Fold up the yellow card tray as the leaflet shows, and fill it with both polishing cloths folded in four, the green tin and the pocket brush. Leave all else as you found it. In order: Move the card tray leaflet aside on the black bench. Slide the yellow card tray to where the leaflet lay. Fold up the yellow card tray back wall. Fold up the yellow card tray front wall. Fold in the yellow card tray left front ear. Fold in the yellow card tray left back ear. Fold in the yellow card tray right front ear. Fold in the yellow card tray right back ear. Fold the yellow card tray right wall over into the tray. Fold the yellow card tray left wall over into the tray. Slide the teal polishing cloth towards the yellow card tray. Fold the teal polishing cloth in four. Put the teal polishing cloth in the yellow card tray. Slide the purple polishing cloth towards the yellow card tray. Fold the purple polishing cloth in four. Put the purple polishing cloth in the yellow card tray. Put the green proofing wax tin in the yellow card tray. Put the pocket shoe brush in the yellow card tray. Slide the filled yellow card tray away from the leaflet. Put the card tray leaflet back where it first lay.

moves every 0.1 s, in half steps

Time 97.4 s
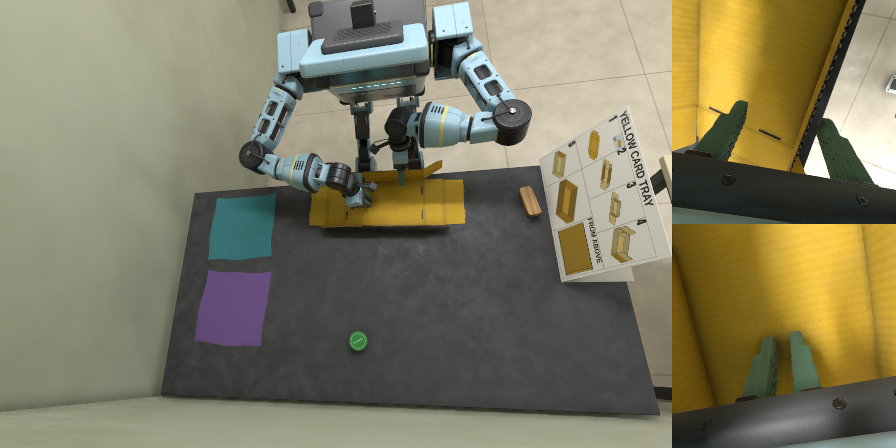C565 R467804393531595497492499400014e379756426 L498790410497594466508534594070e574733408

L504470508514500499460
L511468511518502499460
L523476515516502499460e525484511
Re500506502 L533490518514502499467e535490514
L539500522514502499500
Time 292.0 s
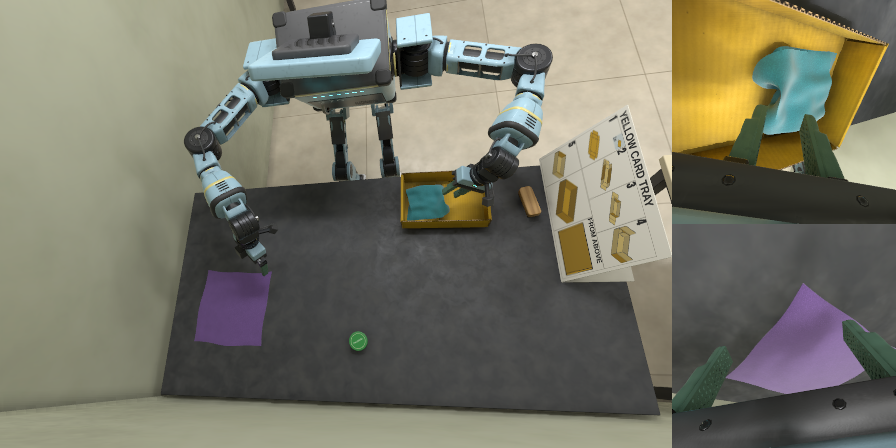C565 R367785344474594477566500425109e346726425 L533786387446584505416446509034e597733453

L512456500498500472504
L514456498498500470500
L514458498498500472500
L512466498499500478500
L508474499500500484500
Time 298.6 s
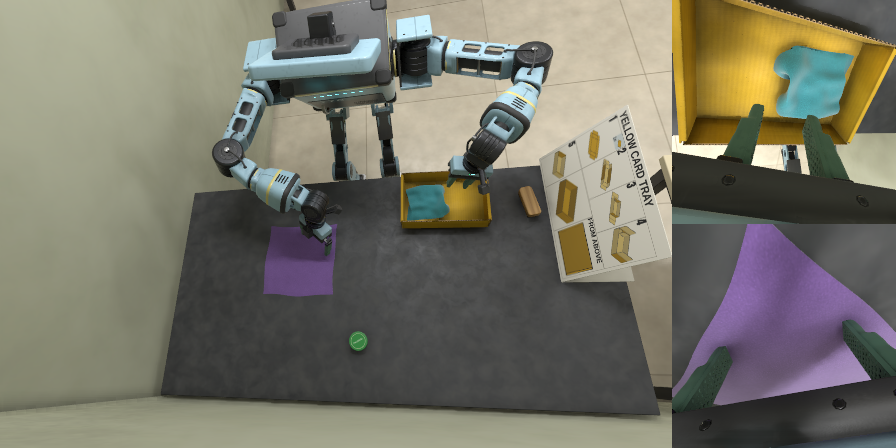C565 R417803362474594477569501427109e368732414 L537773386473596503404473510040e595727449

R558510538
R558510536
R558510536
R558510536
R558510538
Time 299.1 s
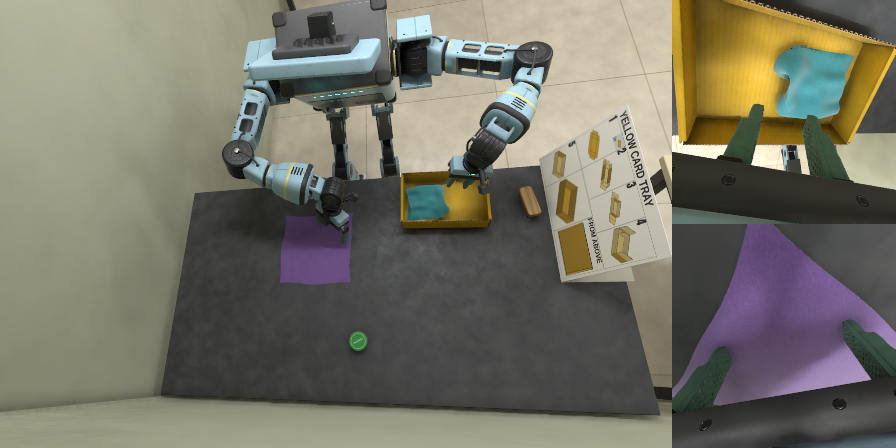C565 R432803371474594476569501428109e376732411 L537773386473596503404473510040e595727449

R558510538500498498500
R558510536
R558510536
R558510538
R556510536
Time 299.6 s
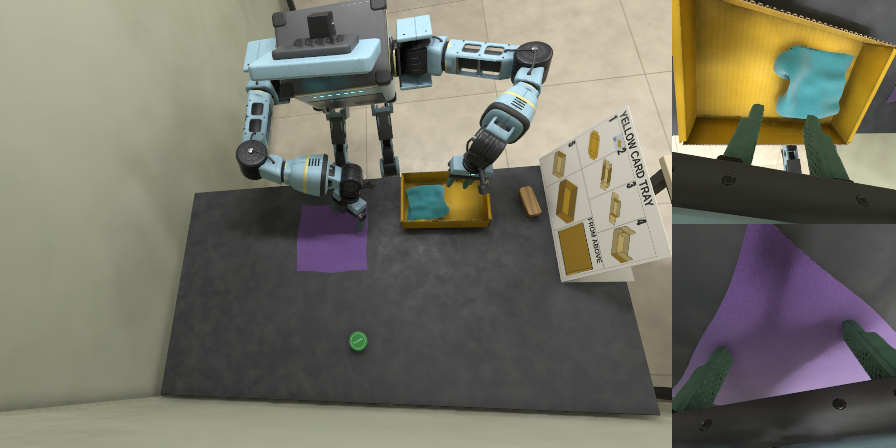C565 R447803380474594476570501429109e388733409 L537773386473596503404473510040e595727449

R547510532
R536510525
R525510517
R516510512
R509510507
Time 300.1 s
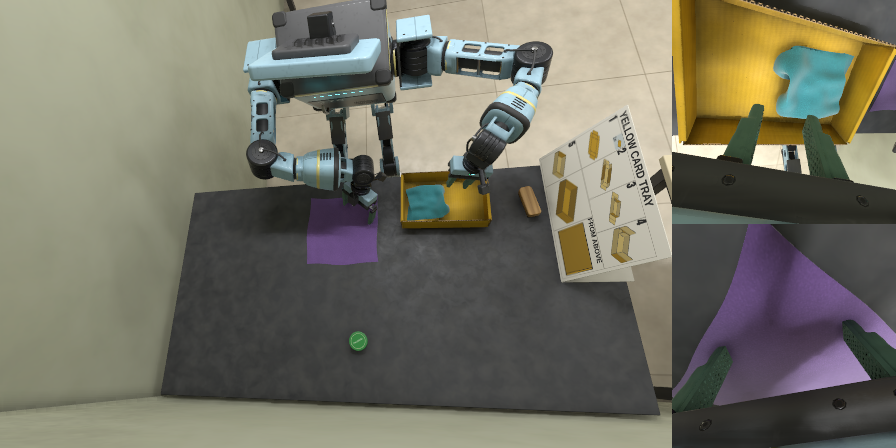C565 R455803385474594476570501429109e395734409 L537773386473596503404473510040e595727449

hold
R502510502
hold
R502508502
R502498502 L492500497498506500500
R500488502500500498497 L479498495496514501506
R492478499499502496496 L467496493494524501500
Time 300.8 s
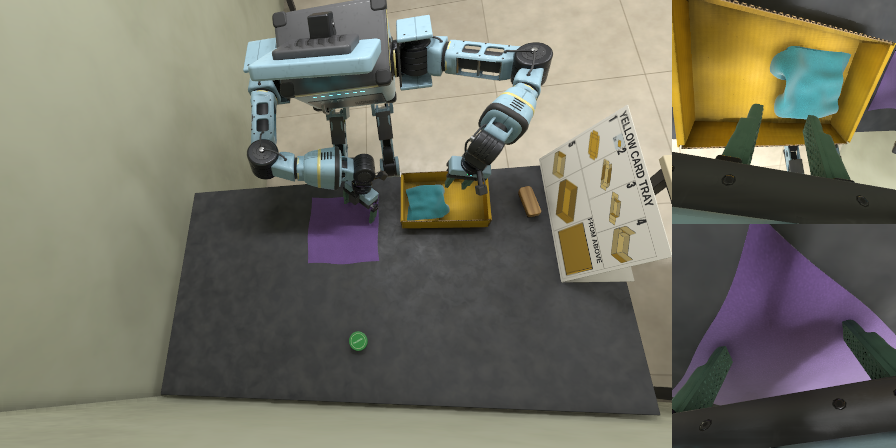C565 R456802386475594476570500429109e395733409 L535773386473596503405473515046e594727448

R483472496501506494505 L456494490492530501500
R473464494505512491500 L452494489492530499500
R464458491506518487494e450476505 L454494488492530499500e480486471
R458466490506522485500 L454496488492532499500e477488467
R454478490506524483493 L454494488490532501504e475488467
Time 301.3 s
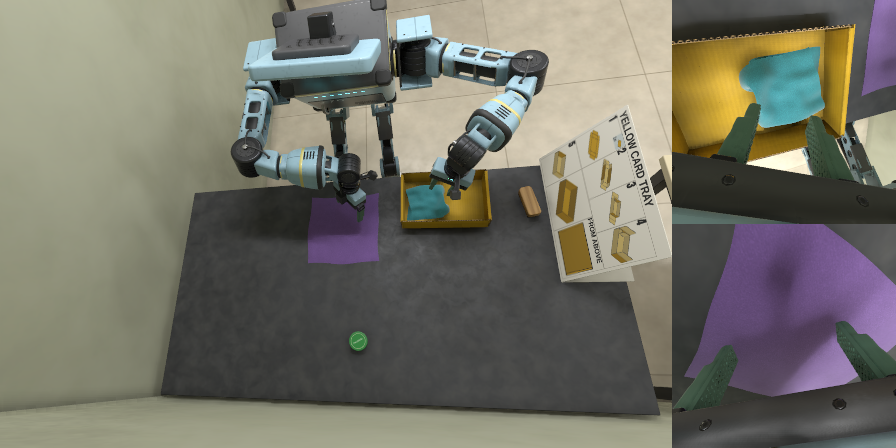C565 R448793384482597482560496420098e383729410 L523771383474596503413475543046e588724439

R452490487508526483500 L452494491490532501500
R454494486508526483494 L452492491490532499500
R454496488508524483500 L454494490492532499500
R454498488508524483493 L454496488492530501500
R454498486506526483500 L452496489492530501500
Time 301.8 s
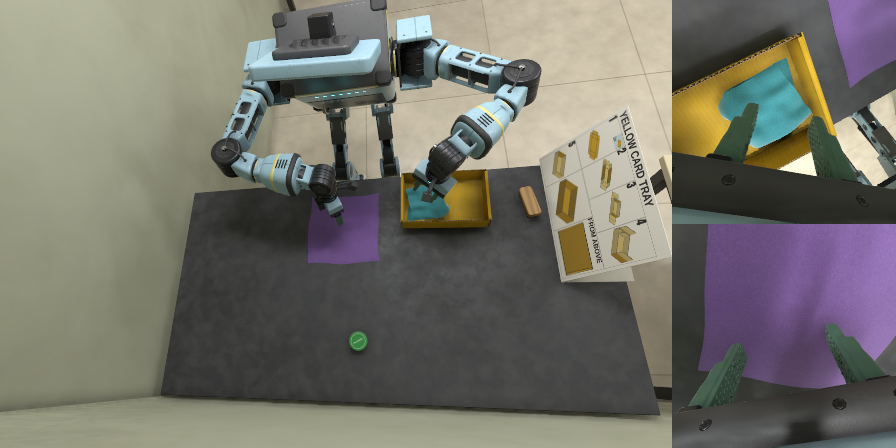C565 R436791381495599491539494408078e366731414 L511770380474597503431479569050e582722431

R454496486506526483494 L452496489492532499505
R454496488508526483500 L448498489490532499500
R454498486508526483494 L446502490490530501503
R456498486508524483500 L442506488492530501500
R456502486506524483496 L438510489492530499500e457494466
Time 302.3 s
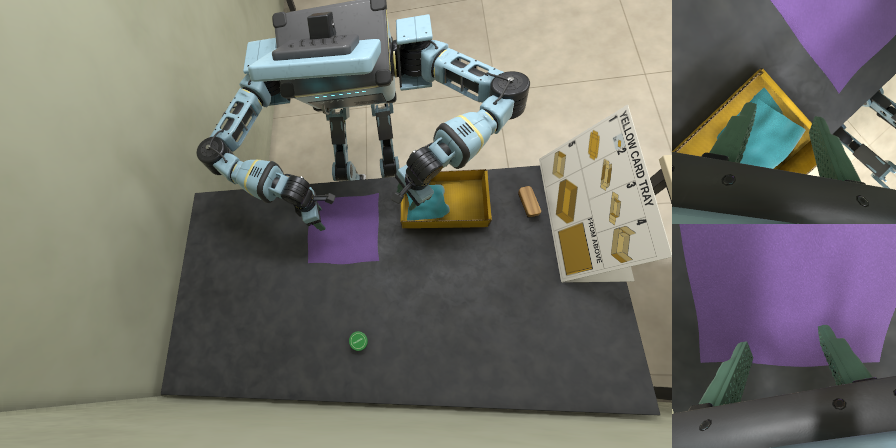C565 R423790377510599497515495401066e352735420 L497770377475597503454486587054e572722422

R458510486506526483500 L436514489492530499500e455498466
R462516485506526483500 L434516489492530501504e453504466
R472520488506520485500 L434518489492530501500e449504467
R480518491505514489500 L434518489490530499500
R491512495 L434522489490528499500
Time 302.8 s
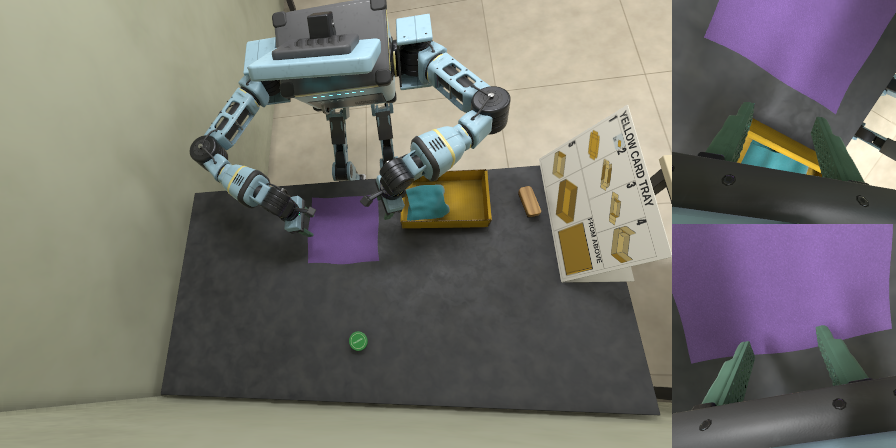C565 R415795374523597499495500400062e344740426 L479774375476597502480493598058e558722412

R498502498500502498503 L436526489492528501500
L448540491494526501500
R500500500500500500495 L463554493494522501505
L479562495494516501500
L492564497496510501497
